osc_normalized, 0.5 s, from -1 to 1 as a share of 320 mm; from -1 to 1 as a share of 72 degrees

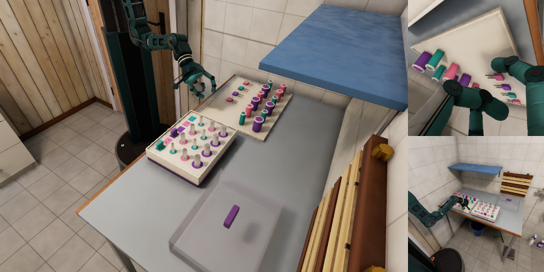R 520 158 942, 33 45 -83, -85 53 -6, 45, tips 0 30 106, 27 16 153, -27 16 152. Base. Camera 1219 -283 1468, -62 39 -68, 50 87 4

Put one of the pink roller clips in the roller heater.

[-0.094, 0.200, -0.017, -0.270, -0.222, 0.370, 0.39, 0.000, 0.000, 0.000, 0.000, 0.000, 0.000, 0.000, 0.000, 0.000, 0.000, 0.000, 0.000]
